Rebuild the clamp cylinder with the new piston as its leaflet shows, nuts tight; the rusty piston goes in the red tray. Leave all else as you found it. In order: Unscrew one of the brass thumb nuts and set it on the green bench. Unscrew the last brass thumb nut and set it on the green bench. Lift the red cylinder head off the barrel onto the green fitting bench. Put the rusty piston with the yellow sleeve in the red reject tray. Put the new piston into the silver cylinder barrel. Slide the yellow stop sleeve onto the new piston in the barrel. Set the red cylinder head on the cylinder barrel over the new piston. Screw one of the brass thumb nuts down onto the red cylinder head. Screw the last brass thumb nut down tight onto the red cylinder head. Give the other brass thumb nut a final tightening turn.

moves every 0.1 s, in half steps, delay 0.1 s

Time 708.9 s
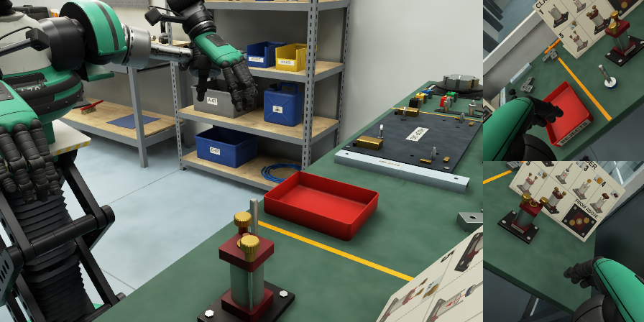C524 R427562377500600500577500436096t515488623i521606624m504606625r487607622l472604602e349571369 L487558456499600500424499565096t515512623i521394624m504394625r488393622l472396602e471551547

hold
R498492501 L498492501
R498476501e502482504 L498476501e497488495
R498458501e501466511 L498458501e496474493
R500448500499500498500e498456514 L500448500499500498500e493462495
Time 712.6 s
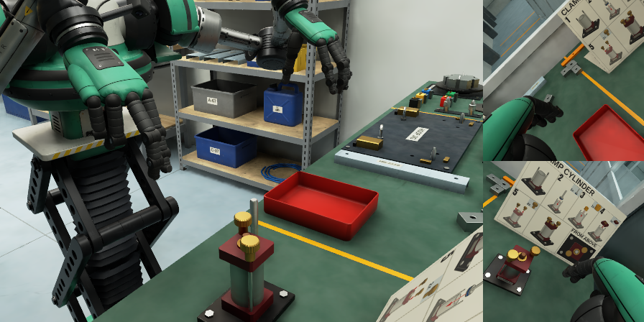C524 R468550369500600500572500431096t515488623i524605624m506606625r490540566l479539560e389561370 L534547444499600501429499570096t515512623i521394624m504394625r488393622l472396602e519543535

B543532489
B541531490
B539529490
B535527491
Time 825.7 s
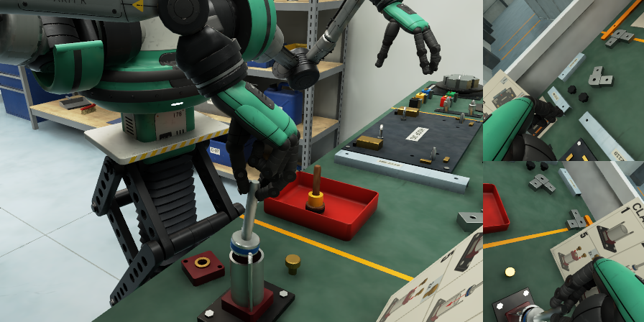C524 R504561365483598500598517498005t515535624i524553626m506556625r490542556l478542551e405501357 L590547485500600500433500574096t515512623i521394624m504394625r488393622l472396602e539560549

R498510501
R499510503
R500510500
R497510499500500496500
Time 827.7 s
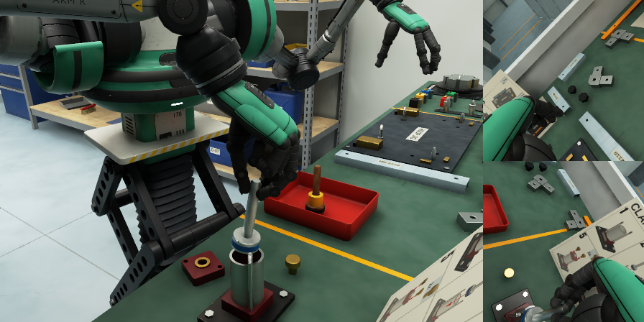C524 R504560365484599501599517497004t515535624i524552625m505556625r490543556l478542551e404501357 L590547485500600500433500574096t515512623i521394624m504394625r488393622l472396602e539560549

hold
hold
hold
R499500498
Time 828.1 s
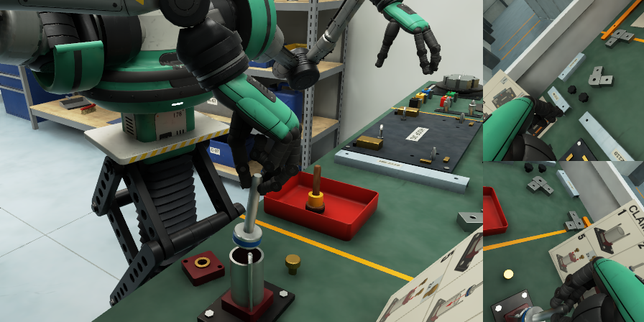C524 R505559365483599501599517497004t515535624i524552625m505556625r490543556l478542551e405501357 L590547485500600500433500574096t515512623i521394624m504394625r488393622l472396602e539560549

R498502496
R496506497
R496506496
R496508497
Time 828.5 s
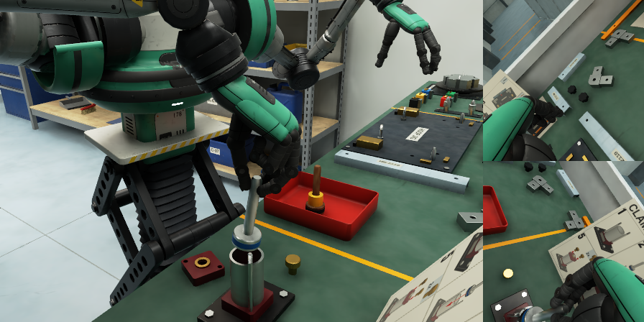C524 R505559364483599501599517497004t515535624i524552625m505556625r490543556l478542551e404501357 L590547485500600500433500574096t515512623i521394624m504394625r488393622l472396602e539560549

R496508497
R497510499
R500510500
R500510500
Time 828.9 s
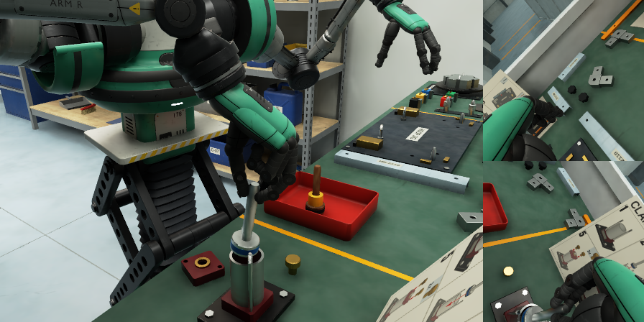C524 R504561364483599501599517497004t515535624i524552625m505556625r490543556l478542551e404502357 L590547485500600500433500574096t515512623i521394624m504394625r488393622l472396602e539560549

R500510500
R500508500
R500508500
R498510501499500498500
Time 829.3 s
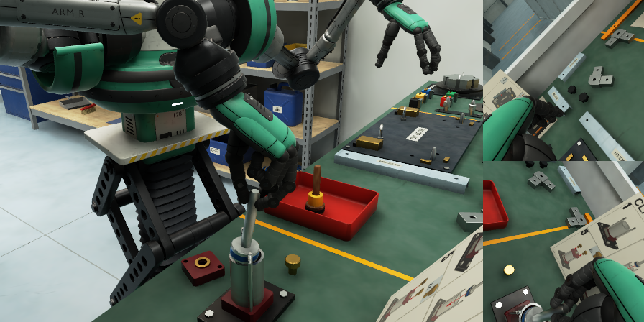C524 R504564364483599501599517497004t515535624i524552625m505556625r490543556l478542551e404503356 L590547485500600500433500574096t515512623i521394624m504394625r488393622l472396602e539560549

R494510501499500494500
R490508503499500489500
R489506501499500485500
R489506501499500485500e465510506
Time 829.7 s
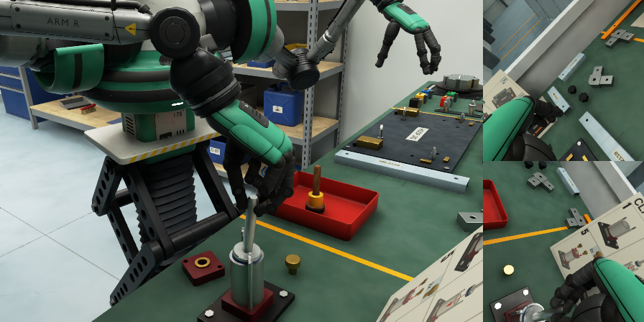C524 R503566364487599500599513497004t515535624i524552625m505556625r490543556l478542551e401505357 L590547485500600500433500574096t515512623i521394624m504394625r488393622l472396602e539560549

R490508503500500487500
R492506502499500489500
R493508504500500491500
Ri498495499m500493497
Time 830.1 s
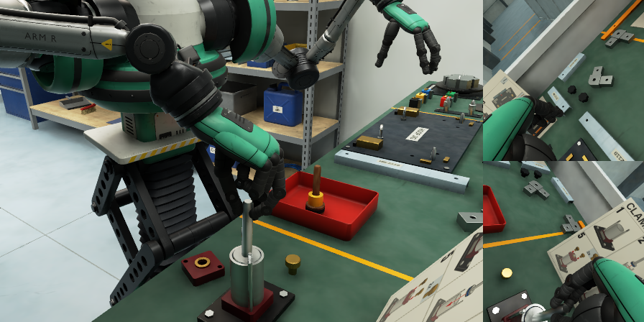C524 R502568364497600500600503497004t515535624i524552625m505556625r490543556l478542551e395507358 L590547485500600500433500574096t515512623i521394624m504394625r488393622l472396602e539560549

R496500502501500497500
hold
hold
hold
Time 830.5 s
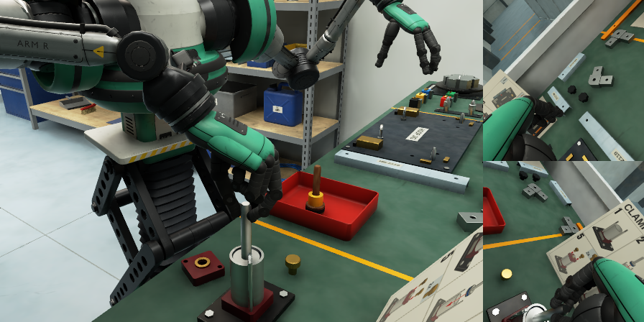C524 R501568364500600500600500497004t515535624i524553626m506556625r490543556l478542551e393508358 L590547485500600500433500574096t515512623i521394624m504394625r488393622l472396602e539560549

R500504500
R500512500
R500524500
R500532500
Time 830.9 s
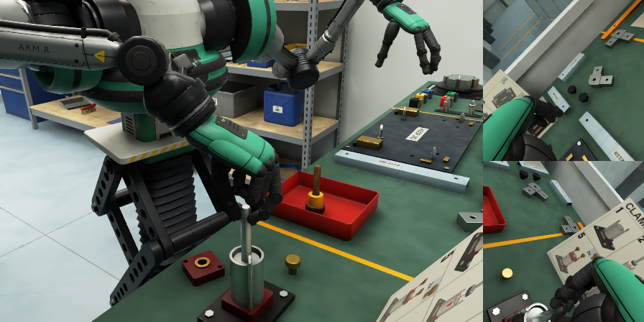C524 R501570364500600500600500497004t515535624i524553626m506556625r490543556l478542551e394509358 L590547485500600500433500574096t515512623i521394624m504394625r488393622l472396602e539560549

R500538500
R500536500
R498530501
R498522501
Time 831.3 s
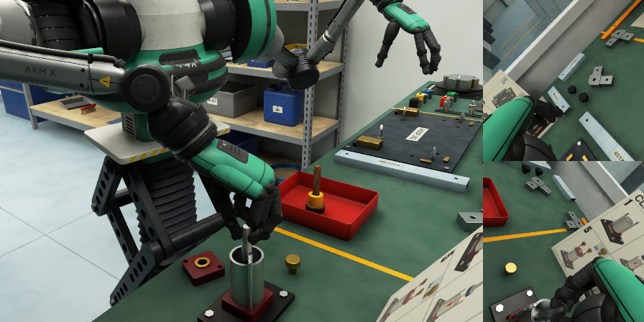C524 R501577364499600500600501497004t515535624i524553626m506556625r490543556l478542551e395511357 L590547485500600500433500574096t515512623i521394624m504394625r488393622l472396602e539560549

R500514500
R500508500
R500502500
hold
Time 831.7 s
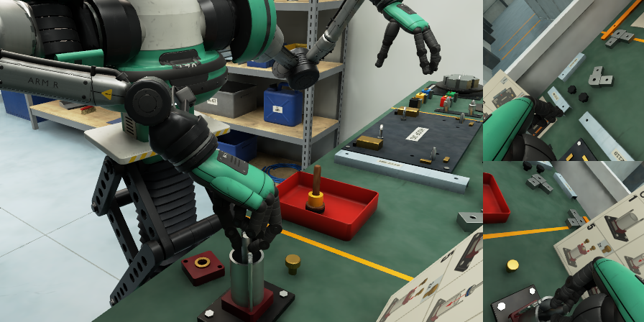C524 R501580364500600500600500497004t515535624i524553626m506556625r490543556l478542551e395512357 L590547485500600500433500574096t515512623i521394624m504394625r488393622l472396602e539560549

hold
Rt500505499i499497499m500496499
Rt501500500i500499500m500499500
Rt500499500i500501500m500501500
R500498500t500499500i500502500m500502500
R500494500t500498500i500503500m500503500
R500488500t500498500i500503500m500503500
R500474500t500493499i499512499m500508499r500499504l500498502
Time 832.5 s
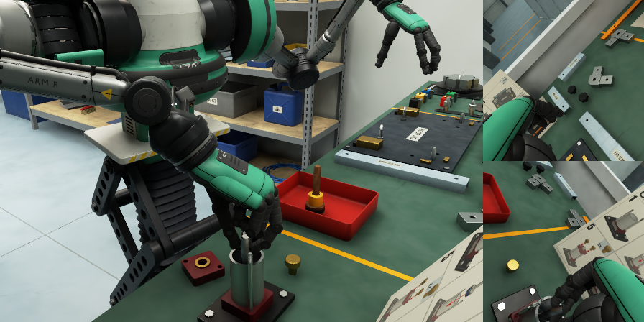C524 R501580364500600500600500497009t515532625i524555626m505558626r490543556l478542551e395512357 L590547485500600500433500574096t515512623i521394624m504394625r488393622l472396602e539560549

R501458502t500488499i501519499m500513499l501497503e496480504
R504438513t500484500i499520499m501516500r500498507l501498505
R513432530500498500500t500490500i500512500r500500504
R529444559500494500500t500496500i499504500r500501503l500500503
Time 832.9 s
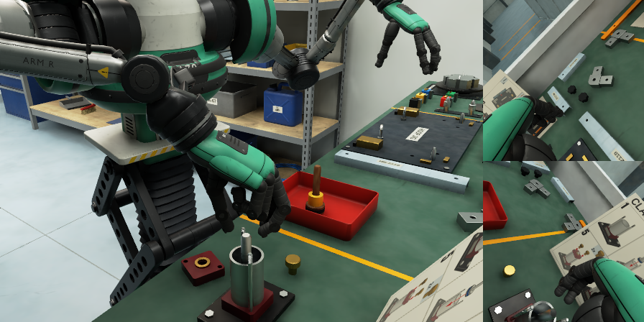C524 R502572365500600500600500497037t515520624i524574625m506572625r490541561l479539555e394509358 L590547485500600500433500574096t515512623i521394624m504394625r488393622l472396602e539560548

R545468589500490500500r500500502
R558486612500488500500l500500502e587464490
R563496621500488500500e600460495
R563498627500486500500r500499501l501500502e610462501
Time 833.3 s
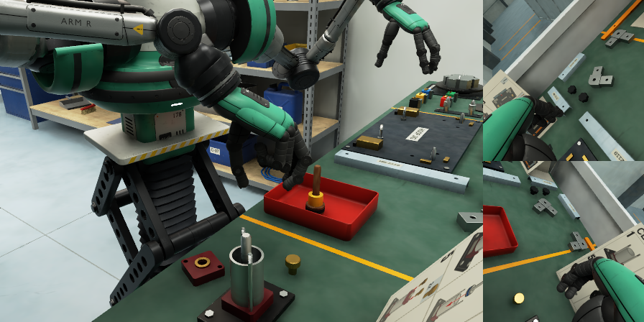C524 R510564381500600500600500503046t515516624i523578625m506577625r490541564l478539558e405503356 L589547485500600500433500574096t515512623i521394624m504394625r488393622l472396602e539560549

R562500628502486499500e617470511
R562498628502488499500r500499501e619474519
R561500626502488499500e620478530
R562502623501488497500e618484539
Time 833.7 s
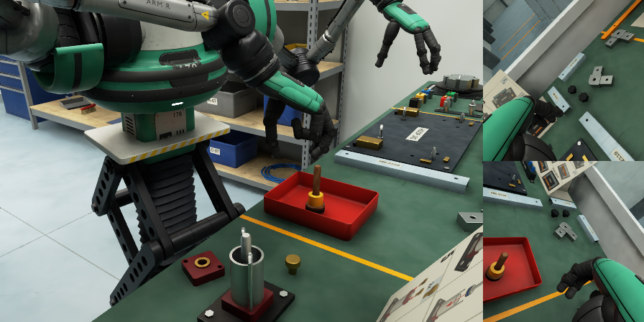C524 R522564406499600500599501512046t515516624i523578625m506577625r490540565l479539560e428496358 L590547485500600500433500574096t515512623i521394624m504394625r488393622l472396602e539560549

R557510615501488497500
R545530589501490497500
R530550561
R517558530502498499500
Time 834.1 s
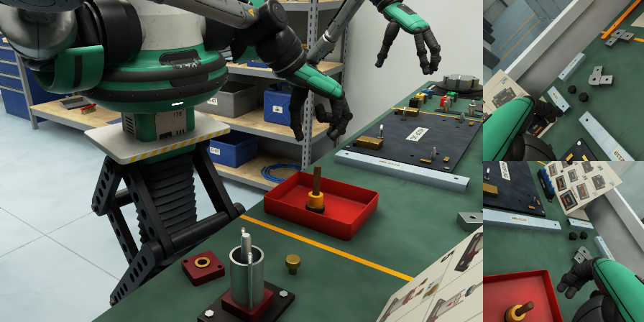C524 R534567429500600500598500520046t515516624i523578625m506577625r490540566l479539560e451495366 L590547485500600500433500574096t515512623i521394624m504394625r488393622l472396602e539560549

R506554508
R501536497
R499518498e502504499
hold
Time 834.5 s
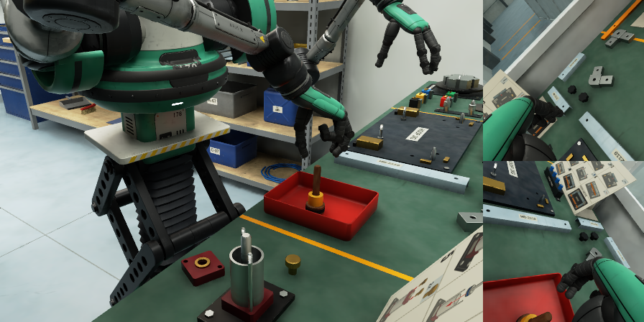C524 R536577433500600500598500521046t515516624i523578625m506577625r490540566l479539560e457501368 L590547485500600500433500574096t515512623i521394624m504394625r488393622l472396602e539560549

hold
hold
hold
R499510498t500501500i500498500m500499500
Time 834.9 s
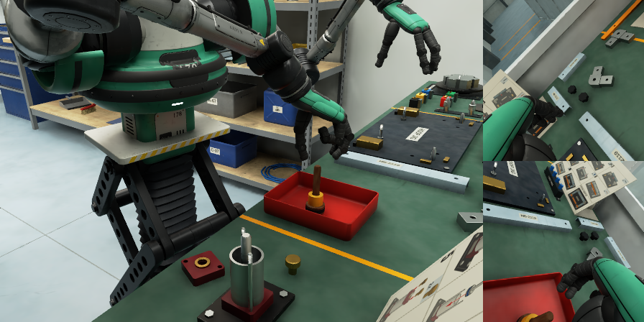C524 R536578433500600501598500521046t515516624i523578625m506577625r490540566l479539560e457500368 L590547485500600500433500574096t515512623i521394624m504394625r488393622l472396602e539560549

R499522498t501504500m500498500l500500499
R497544499t500501500m500499500l500501500
R499560498
R497572499498500501500t500499500
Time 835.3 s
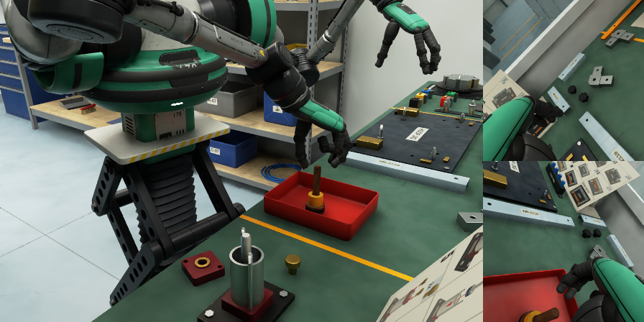C524 R535584433500600501598500521043t515518624i523576625m506576625r490540566l479539559e458503368 L590547485500600500433500574096t515512623i521394624m504394625r488393622l472396602e539560548

R499572498e517542503
R497562499l500499500e513536503
R499548498499500498500
R500530500
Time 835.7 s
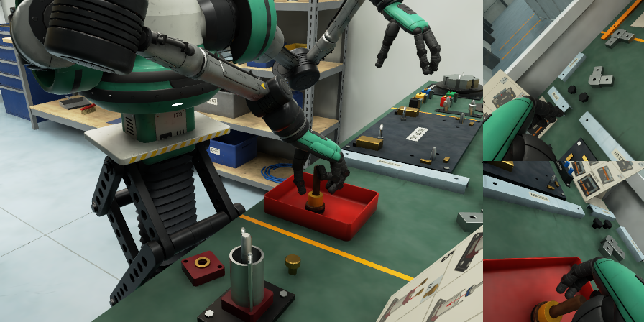C524 R535597432500600500598500521043t515517624i523576625m506576625r490540566l478539560e461512368 L590547485500600500433500574096t515512623i521394624m504394625r488393622l472396602e539560548

R498520501
R500508500
hold
hold
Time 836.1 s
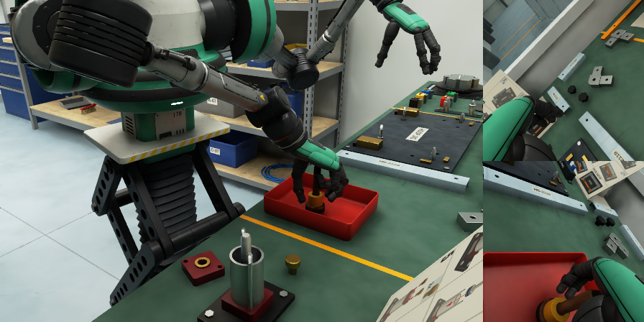C524 R535601432500600500598500521043t515517624i523576625m506576625r490540566l478539560e462515368 L590547485500600500433500574096t515512623i521394624m504394625r488393622l472396602e539560549

hold
Rt500505500i500495500m500495500
hold
Ri500495500m500495500
Rt500504500i500495500m500495500
Rt500504500i500495500m500495500
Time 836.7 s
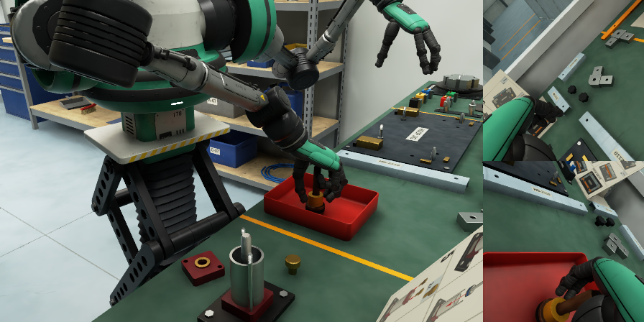C524 R535601432500600499598500521034t515522624i523571625m506571625r490540566l478539560e462515368 L590547485500600500433500574096t515512623i521394624m504394625r488393622l472396602e539560549

Rt500504500i500495500m500495500
Rt500504500i500495500m500495500
Rt500499500i501500500m500495500
Rt500501500i500499500m500499500
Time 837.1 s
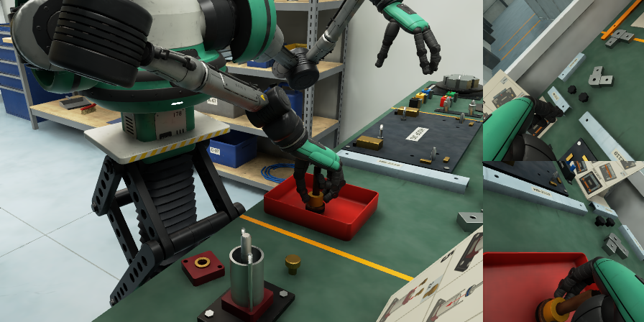C524 R535601432500600499598500521026t515525625i523566626m506565626r490540566l478539560e462515368 L590547485500600500433500574096t515512623i521394624m504394625r488393622l472396602e539560549

Rt501507499i500497499m500499499l501501499
Rt501512498i499495499m500497498r500500497l501500497
Rt501510498l501500497
R500498500i499494499m500495499r500500497l501500497
R500494500r500500497l501500497
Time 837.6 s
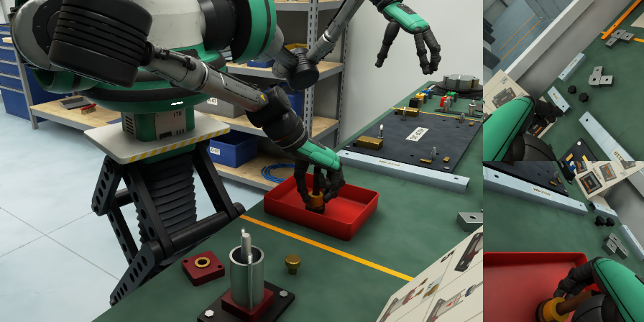C524 R535601432500600499598500521024t515526625i524566626m507564625r490540563l479539557e462515368 L590547485500600500433500574096t515512623i521394624m504394625r488393622l472396602e539560549

R500486500t500509498
R498472501t501510498r500500497l500500498
R498458501m499496498r500501497l500500498
R498448501l500501498e490462498
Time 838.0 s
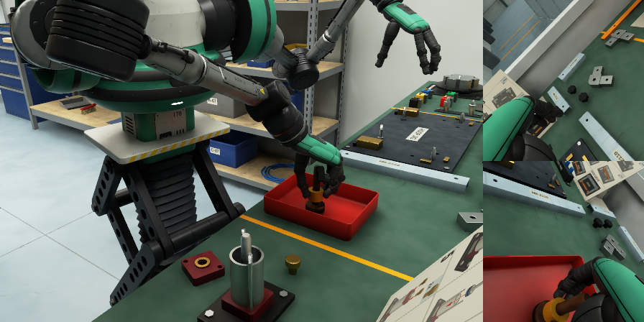C524 R535597432501600499598500521024t515526625i524565626m507564626r490540560l479539554e461514368 L590547485500600500433500574096t515512623i521394624m504394625r488393622l472396602e539560549

R500440500t501511497r500501498e492452502
R500436500r500501498l500501499
R500436500i499494498m500495498l500501499
R500442500r500501499
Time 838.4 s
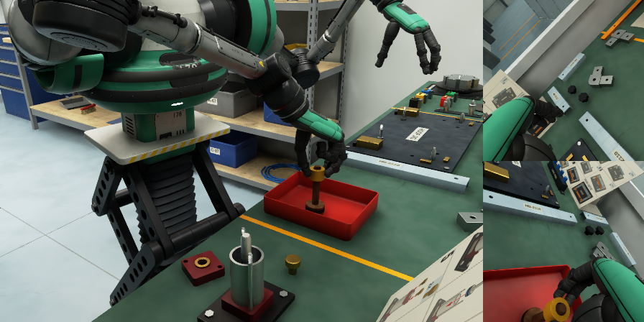C524 R535585432501600499598500521023t515526624i524565626m506564625r490541557l479540552e459505368 L590547485500600500433500574096t515512623i521394624m504394625r488393622l472396602e539560548

R500450500r500502499l500501499
R500464500
R500480500t501512497
R500492500r499501500
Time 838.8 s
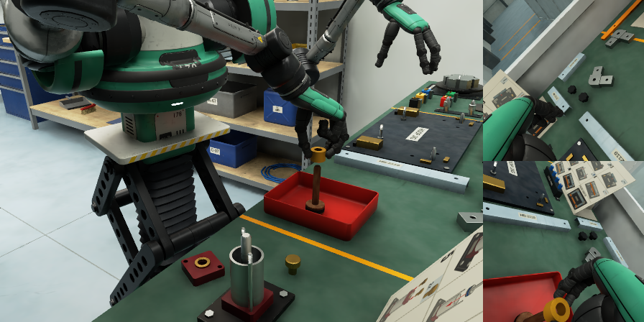C524 R535576432500600499598500521023t515526624i524565625m506563625r490543556l478542551e456500368 L590547485500600500433500574096t515512623i521394624m504394625r488393622l472396602e539560549

Ri499493498
hold
hold
R494496487e489492496
R486492471500502500500e474488488
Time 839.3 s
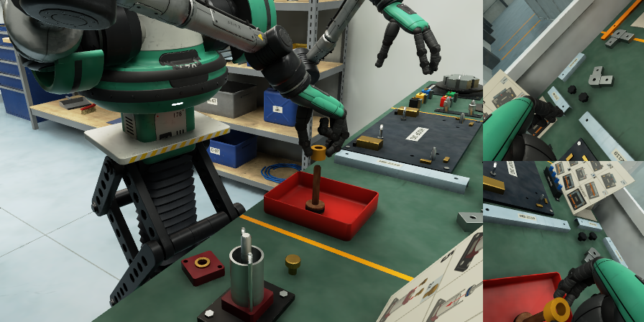C524 R535576432500600499598500521023t515526624i524565625m506563625r490543556l478542551e456499368 L590547485500600500433500574096t515512623i521394624m504394625r488393622l472396602e539560549

R471486441500506500500e443490470
R454484413502510499500e416492462
R445482389502512499500e389492457
R439480378500512500500e378498462
